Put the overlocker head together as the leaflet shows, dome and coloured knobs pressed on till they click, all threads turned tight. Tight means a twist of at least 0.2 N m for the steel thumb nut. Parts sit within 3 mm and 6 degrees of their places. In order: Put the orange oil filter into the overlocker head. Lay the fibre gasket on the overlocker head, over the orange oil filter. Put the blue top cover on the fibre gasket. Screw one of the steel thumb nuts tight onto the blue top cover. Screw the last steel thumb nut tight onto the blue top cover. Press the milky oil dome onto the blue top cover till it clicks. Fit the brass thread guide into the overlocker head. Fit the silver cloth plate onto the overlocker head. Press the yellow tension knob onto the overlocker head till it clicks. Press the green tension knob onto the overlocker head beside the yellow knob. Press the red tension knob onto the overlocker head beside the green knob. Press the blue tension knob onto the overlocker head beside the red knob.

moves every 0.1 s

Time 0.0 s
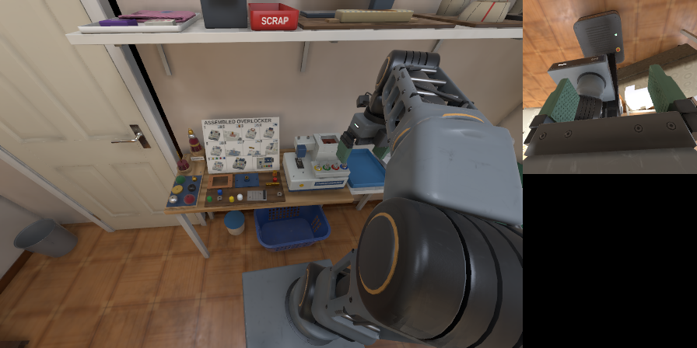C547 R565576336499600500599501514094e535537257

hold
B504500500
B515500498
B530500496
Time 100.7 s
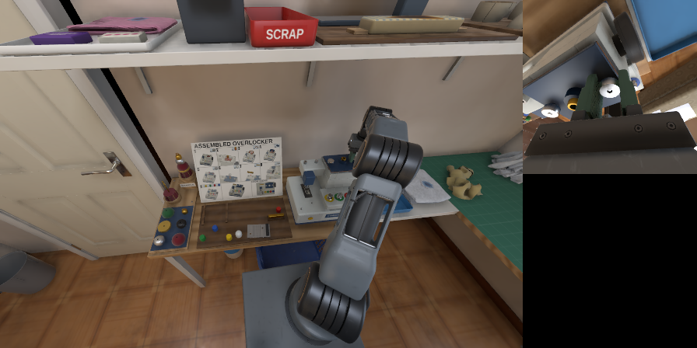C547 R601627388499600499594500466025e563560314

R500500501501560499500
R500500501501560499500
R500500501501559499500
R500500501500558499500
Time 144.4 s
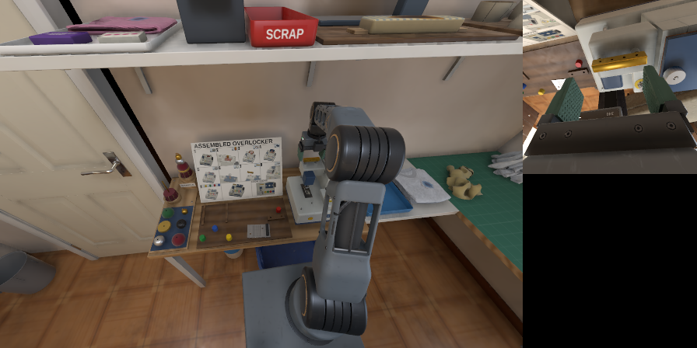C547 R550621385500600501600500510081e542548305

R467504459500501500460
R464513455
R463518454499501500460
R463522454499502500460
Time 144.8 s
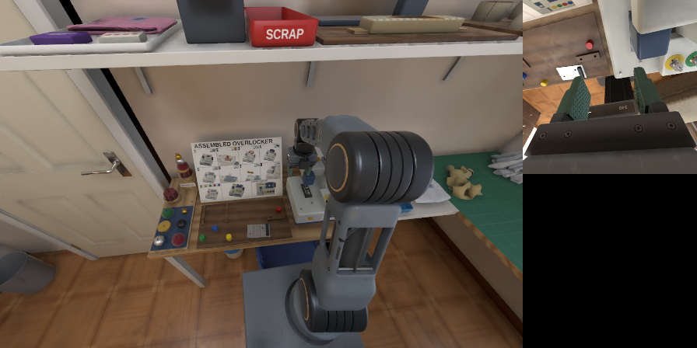C547 R535627365500600500600500508055e537541290

R463525455
R464529455500502501500
R465531457500502501500
R466535459
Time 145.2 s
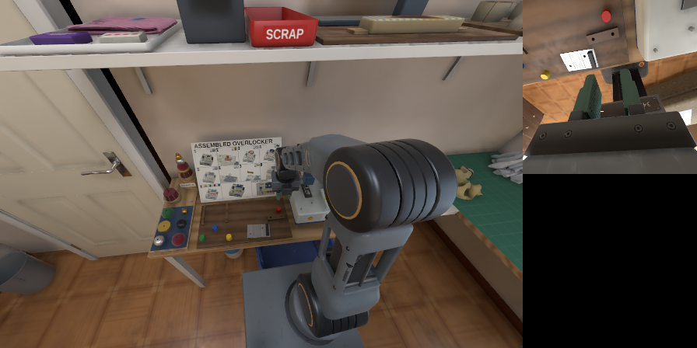C547 R519640346500600501600500505029e534538281

R469539463499501500500
R473544467499502501500
R478546473
R485545482
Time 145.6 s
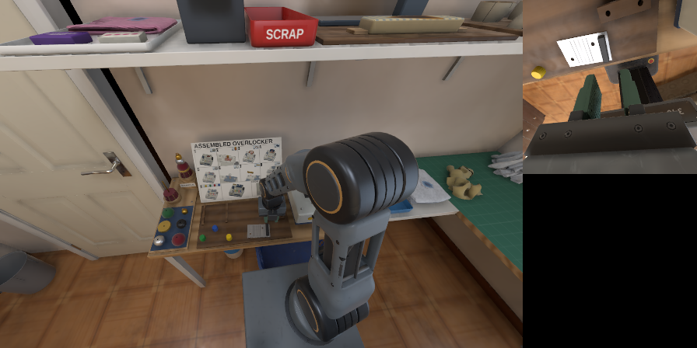C547 R509658333500600500600500503029e529540285

R491541490500501500500
R495532496
R498523498
R500512499
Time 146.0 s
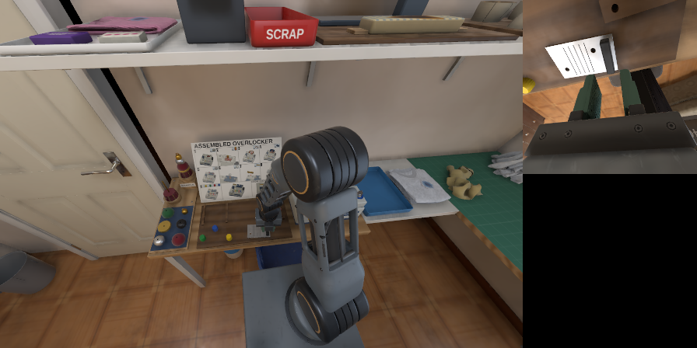C547 R507671331500600500600500502029e523545296

hold
hold
hold
R500508502
R499517503
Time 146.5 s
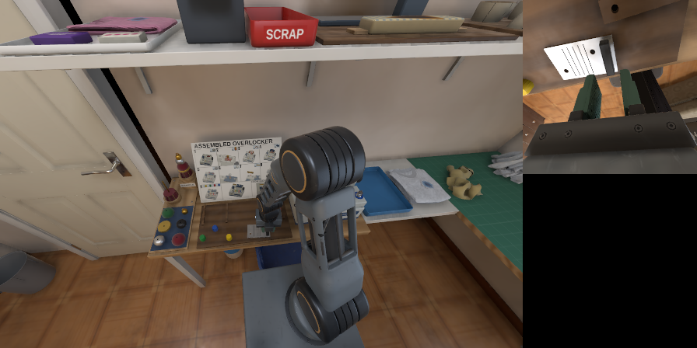C547 R507672331500600500600500502029e522546299

R499520502
R500519501500499501500
R500515500
R500511500
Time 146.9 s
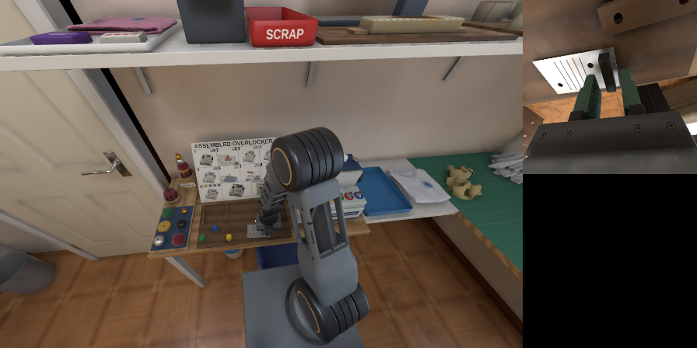C547 R507680332500600500600500503029e519551306

R500505500
hold
R500500500
R500500500500500500471
hold
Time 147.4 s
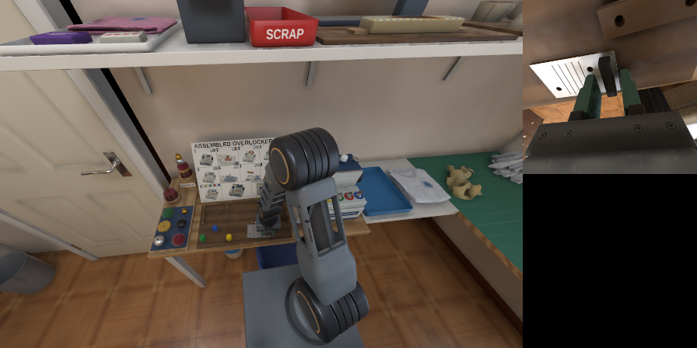C547 R507682332499600500600501503029e519552307

hold
hold
hold
hold
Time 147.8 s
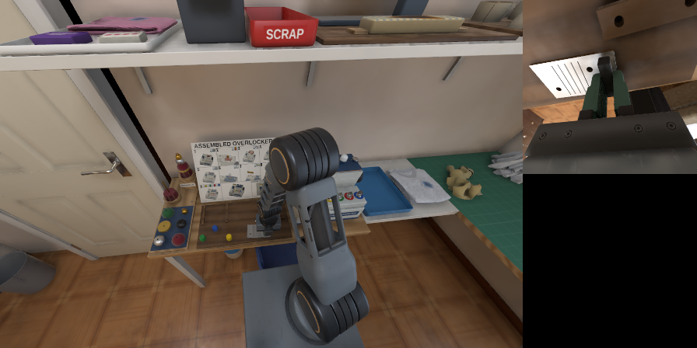C547 R507682332500600500600500503012e519552307

hold
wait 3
R500489500
R502478500
R510468503
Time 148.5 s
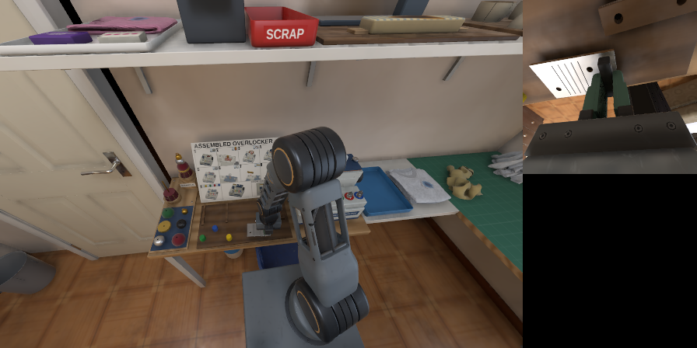C547 R507677332500600500600500503012e520549303

R519461507
R530458510500499500500
R540459513500498499500
R546464515500498499500
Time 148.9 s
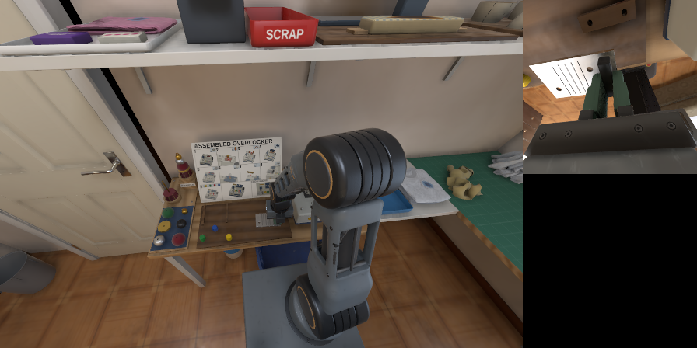C547 R519660336499600500600501505012e531541289

R549468517500498499500
R552474518500498499500
R554479518500498499500
R554487518500498499500
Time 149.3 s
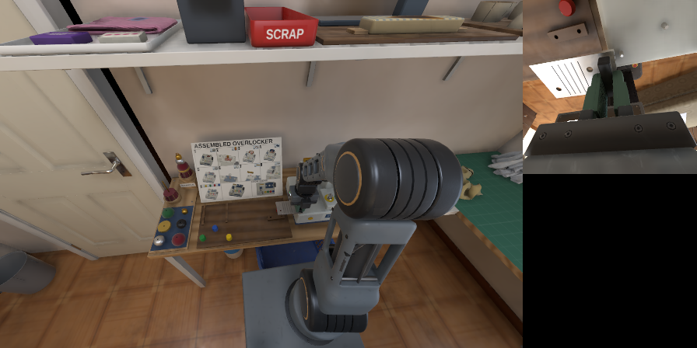C547 R541649343499600500600501508012e538539283

R551495517500498499500
R541504514
R531509511500499500500
R517514507
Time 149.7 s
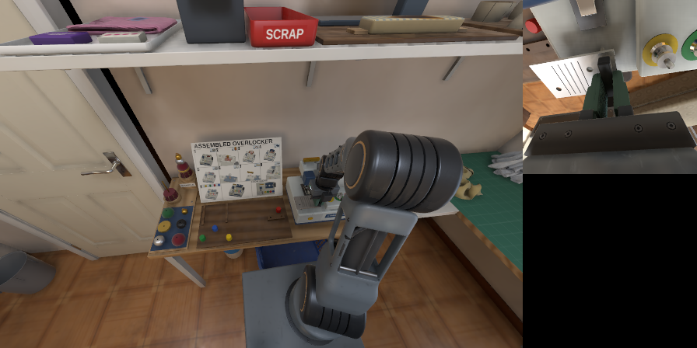C547 R559649349499600500599501510012e544541289

R507515503
R502510501
hold
hold
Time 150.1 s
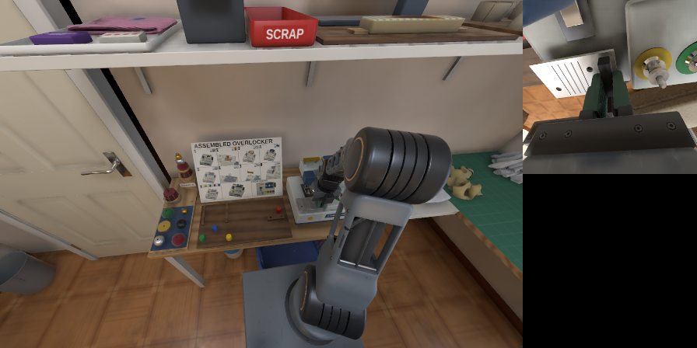C547 R560653350500600500599500510012e545542293

R499500500
hold
R500500500
hold
R501501500
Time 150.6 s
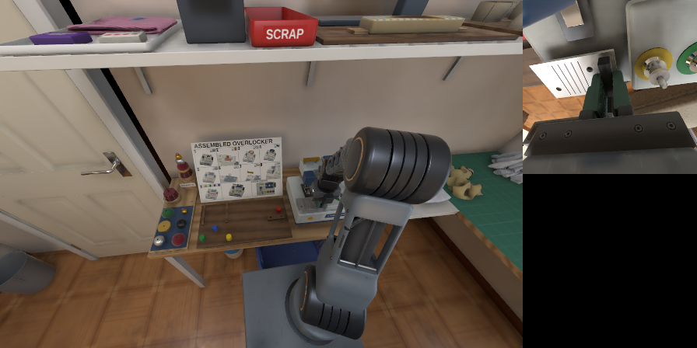C547 R560653350500600500599500510012e545542293

R501503500
R501505500
R500505500
R500505500
